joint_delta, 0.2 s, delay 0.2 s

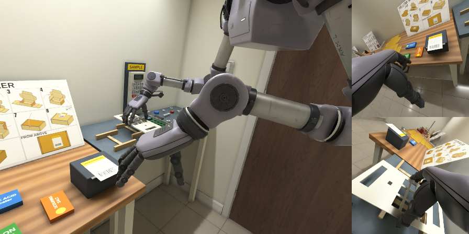R joints -1 18 94 50 -73 -57, 424 -283 75, -1 3 -100, 57 82 2, 96, tips 15 -17 121, 26 109 123, 5 109 124, -16 109 120, -39 98 105. L joints -42 14 139 3 -60 12, 260 300 188, 0 0 -100, -100 0 0, 96, tips 15 12 123, 26 -105 124, 5 -106 125, -16 -106 122, -40 -102 103. Torso joints 698. Base. Camera 233 633 443, -1 -95 -32, -99 -4 13

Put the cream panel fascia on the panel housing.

R422674491703570462500t499513503i500489504m500494501r500496501l500500500 L501497500498499497500 B500500500
